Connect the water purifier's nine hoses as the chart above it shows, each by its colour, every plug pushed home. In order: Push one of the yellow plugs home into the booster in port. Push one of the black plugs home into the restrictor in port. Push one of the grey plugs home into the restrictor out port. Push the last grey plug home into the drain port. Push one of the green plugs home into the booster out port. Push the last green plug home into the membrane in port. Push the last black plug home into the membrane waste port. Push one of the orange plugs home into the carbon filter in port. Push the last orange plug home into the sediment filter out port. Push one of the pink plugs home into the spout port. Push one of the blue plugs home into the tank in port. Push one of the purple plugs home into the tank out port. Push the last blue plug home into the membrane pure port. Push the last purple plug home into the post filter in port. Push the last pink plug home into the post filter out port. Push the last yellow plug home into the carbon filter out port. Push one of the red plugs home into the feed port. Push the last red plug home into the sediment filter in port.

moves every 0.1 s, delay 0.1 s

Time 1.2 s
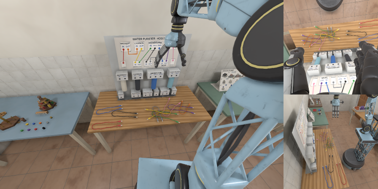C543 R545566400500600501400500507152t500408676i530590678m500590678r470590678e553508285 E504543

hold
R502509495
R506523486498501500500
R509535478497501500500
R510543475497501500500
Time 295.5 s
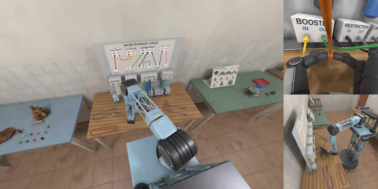C550 R475760433509520598599493492008t500482657i530610669m500514659r470607670e475633381 E484550

R500501497t500501498i500512492m500496496r500513491
R500502495t500494501i500516489m500508501r500515490e502503501
R500502493t500493501i500515489m500510501r500513490
R501503491t500493501m500510501r500509492
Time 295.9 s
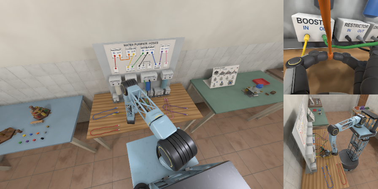C550 R475761432509520598599493492010t500481657i530614666m500514659r470612667e475633381 E484550

R500503490t500494501m500505501r500505496
R500504488m500501500
R500504488m500499500r500505496e488505492
R501504487e483503489
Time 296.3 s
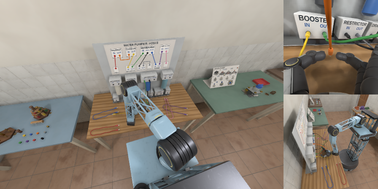C550 R475762427510520598599493492027t500474658i530623659m500524660r470622659e473635380 E484550

R500504488e485503490
R500503492e493503495
R500500498t500501500r500502498e497500498
hold
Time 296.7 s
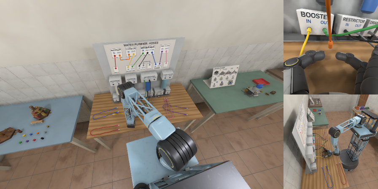C550 R475764423509520598599493492027t500473658i530623659m500523660r470623658e468637376 E484550

Rt500502500
R500499501
R501495507501499500500t500502500
R501490513501498499500
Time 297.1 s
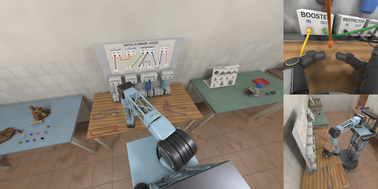C550 R475763423509520598599493492025t500474658i530623659m500523660r470623659e468637376 E484550

R501490514501498499500
R501492512
R500494512500499500500e505492504
R500495511
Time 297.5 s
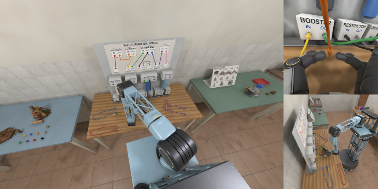C550 R475760428507518598600492494024t500475658i530623659m500523660r470623659e468633376 E484550

R501497507
hold
hold
hold
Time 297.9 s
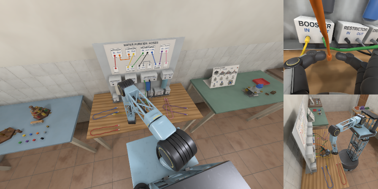C550 R476758431506518598600492495024t500475658i530623659m500523660r470623659e469631377 E484550

Rt500501500m500498500r500502498
Rt500504500m500495500
hold
Rt500504499m500495500
Rt500504500m500495500
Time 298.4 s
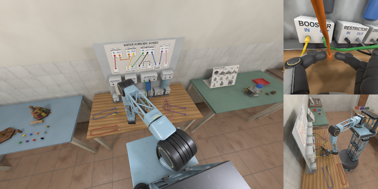C550 R476758431506518598600492495018t500478658i530623659m500519660r470622659e469631377 E484550

Rm500495500
Rt500503500m500495500
Rt500503498i500501499m500494497r500502498
Rt500510494i500498501m500483490r500499501
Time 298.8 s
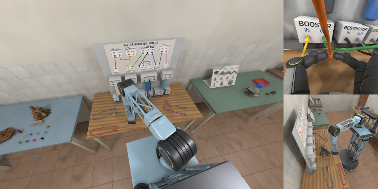C550 R476758431506518598600492495012t500480659i530623659m500515661r470622659e469631377 E484550

Rt500517490i500495504m500474483r500495504
Rt500518489i500492506m500473481r500492506
Ri500494505m500473482r500491507
Ri500496503r500492506
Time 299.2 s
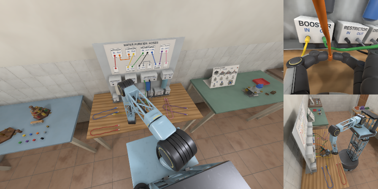C550 R476758431506518598600492495008t500482657i530616664m500513659r470619662e469631377 E484550

Ri500498501r500492505
Ri500498501r500494504
R500499498i500498501r500495503
R499497489i500495503r500494503
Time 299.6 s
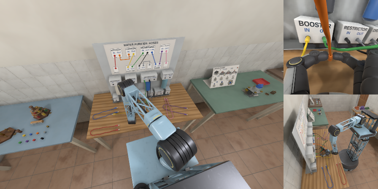C550 R476758431506518598600492495008t500483657i530609670m500514659r470607670e469631377 E484550

R498495479
R498493473i500495503r500496502e493499495
R499493473i500496502r500495502e486497490
R500493475e476497482
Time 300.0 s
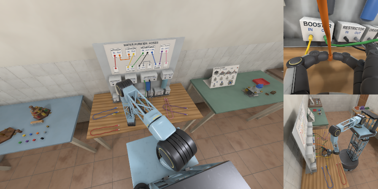C550 R475756423506519598600492495008t500483657i530604672m500514659r470601673e467630376 E484550

R498494477i500497501r500495502
R499496486i500497501r500496502
R501498496i500497501
Ri500496502
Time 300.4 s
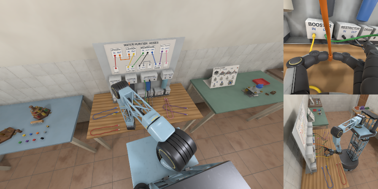C550 R475754414506519598600492495008t500483657i530600674m500514659r470596676e460629371 E484550

Ri500496502
hold
hold
R500499499
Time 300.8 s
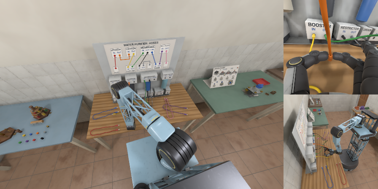C550 R474754414506518598600492495008t500483657i530596676m500514659r470594677e459629370 E484550

R499494490500502501500
R497489479500505503500
R495485465500512507500
R493483455500520512500e488486489
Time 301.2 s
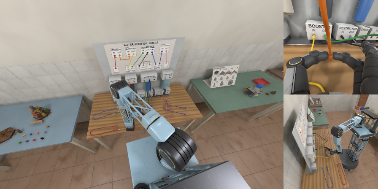C550 R474751409509519598599494492008t500483657i530595676m500514659r470594677e458627369 E484550

R489481449499526514500e489479490
R486479446497529514500e499476498
R485477454494527512500e509473505
R486476463491522508500e515469509
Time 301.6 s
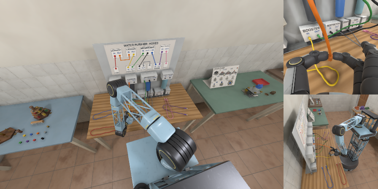C550 R470744388538526589590512458008t500483657i530595676m500513659r470594677e456619367 E484550

R485473468488520507500e527469517
R481467470480520508500e542460524
R479461474473519509500e553450525
R480459480471514510500e559450523
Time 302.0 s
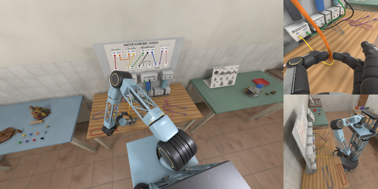C550 R463732372558548566571511431008t500483657i530595676m500513659r470594677e467603373 E484550

R483463484471510512500e564458522
R487466488473505513500e566466520
R491470492475500513500e565474517
R494472493475497513500e566482515
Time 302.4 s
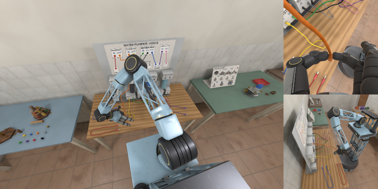C550 R455716363554578532561490421008t500483657i530595676m500513659r470594677e493585382 E484550

R496474495476496513500e567489514
R498475497477495513500e566497513
R500476500478492513500e566504512
R503478503480488514500e567509510
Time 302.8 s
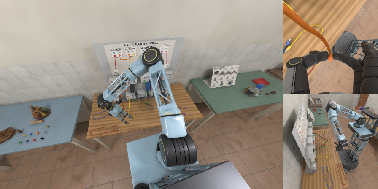C550 R452705360536593505569477431008t500483657i530595676m500513659r470594677e520579387 E484550

R506480505481484516500e568515508
R509482507482480517500e568521506
R511484509483477518500e566529504
R512480513485476516500e561532502
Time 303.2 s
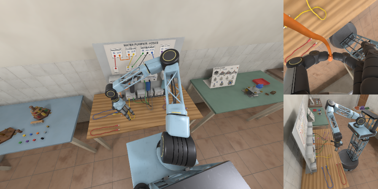C550 R454696361516597484588479457008t500483657i530595676m500513659r470594677e548585391 E484550

R512472516486478514500e551529499
R507469518491492510500
R500471518497511506500
R495483516501525504500
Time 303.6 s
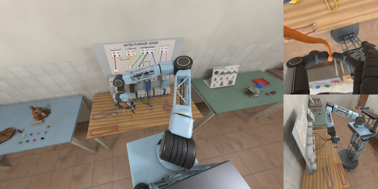C550 R458685367502595469599493485008t500483657i530595676m500513659r470594677e569594389 E484550

R492497514503533503500e520487490
R492505513504536503500
R492507514504536504500
R491507514503536504500
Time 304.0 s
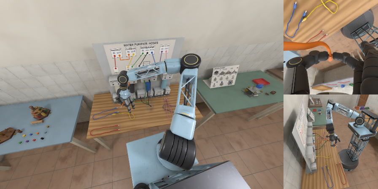C550 R455681373485596476583499444008t500483657i530595676m500514659r470594677e577588385 E484550

R491507515501536504500e506480490
R491506517500536506500e505483491
R491504519499536508500
R491502519497534508500
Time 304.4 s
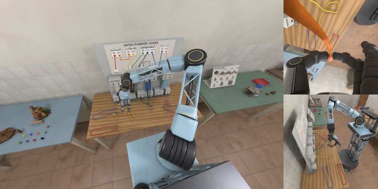C550 R451684380470595491542504409008t500483657i530595676m500514659r470594677e580579381 E484550

R491501519496532509500
R491501520496530509500e498485492
R493500519496527507500e494486494
R493499518496526506500e489484495
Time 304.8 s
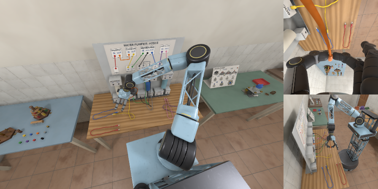C550 R447685388458591502499502400008t500483657i530595676m500514659r470594677e579571377 E484550

R491499518495526506500e485481495
R490499518494525507500e480478494
R491497520494526507500e482484496
R491496524493528507500e490496501
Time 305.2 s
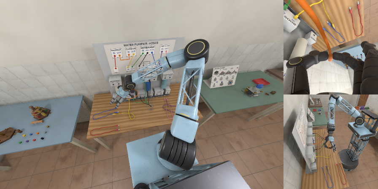C550 R443684396452587513460492408008t500483657i530595676m500514659r470594677e573563375 E484550

R491496529490530508500e496507505
R493497533489531509500e501515508
R496497537488532510500
R498499540489530511500
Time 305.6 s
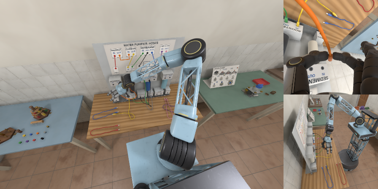C550 R439683408450584523428475436008t500483657i530595676m500514659r470594677e570565377 E484550

R499501543491527511500e508525511
R498504539494518507500e504524511
R497506531498508503500
R497505518
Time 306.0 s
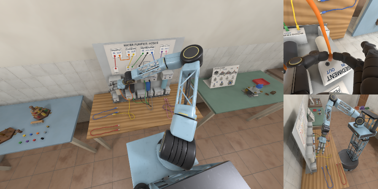C550 R438683427449580531414454478008t500483657i530595676m500514659r470594677e573575381 E484550

hold
hold
hold
hold
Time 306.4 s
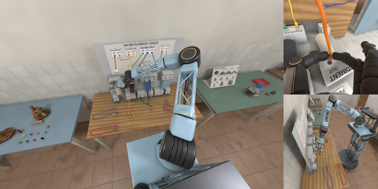C550 R437684432449580532414454479008t500483657i530595676m500514659r470594677e572577383 E484550

hold
Ri500511494r500512494
Ri500517491r500517491
Ri500517490r500517490
Ri500516489r500516489
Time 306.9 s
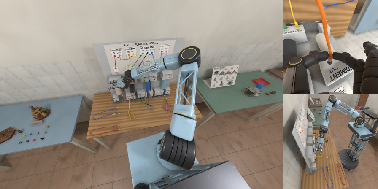C550 R437684432449580533414454479008t500483657i530604672m500514659r470603672e572577383 E484550

Ri500514489r500515488
Ri500513489r500514489
hold
hold
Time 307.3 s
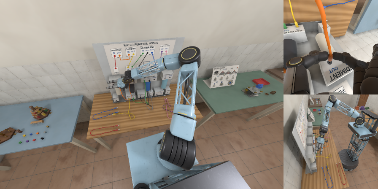C550 R437684432449580533414454479008t500483657i530622659m500514659r470622659e572577383 E484550

hold
hold
hold
R499501500502502498500
R498501500504504494500
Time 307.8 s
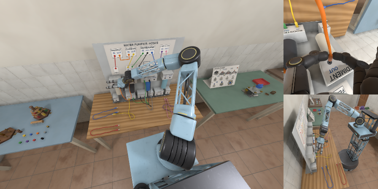C550 R437684432449580533414454479008t500483657i530626655m500514659r470627655e572577383 E484550

R497501500506505491500
R496501500507505490500
R498501500506504491500
R498501500504503493500
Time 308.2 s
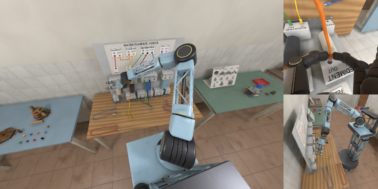C550 R437685433460582542408465481008t500483657i530626655m500514659r470626655e563572383 E484550

R499500500503502496500
hold
hold
hold
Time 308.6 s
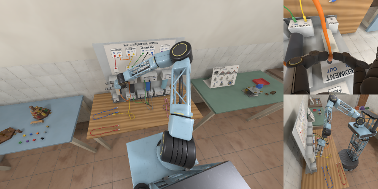C550 R436685433467582547406472483008t500483657i530626655m500514659r470626655e557570383 E484550

hold
R500500500497499502500
R501499500495497504500
R502499501493496505500
